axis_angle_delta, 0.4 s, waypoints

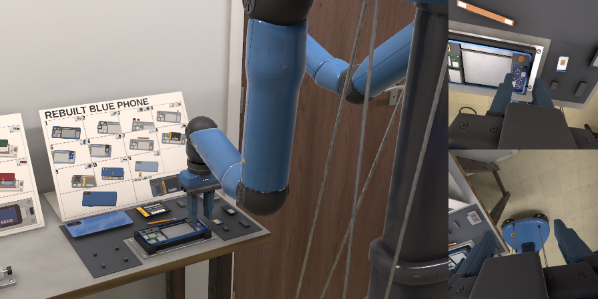R 634 -67 256, 0 0 -100, 0 -100 0, 94. L 412 229 54, 0 0 -100, 16 -99 0, 33. Base. Camera -828 669 764, 86 -35 -37, -36 -93 3

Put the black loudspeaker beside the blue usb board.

right position: 0.0 0.0 0.0
left position: 4.4 -6.2 1.2; rotation: -0.66 0.75 -0.10 0.1; gripper: 3.3
base: 0.0 0.0 0.0
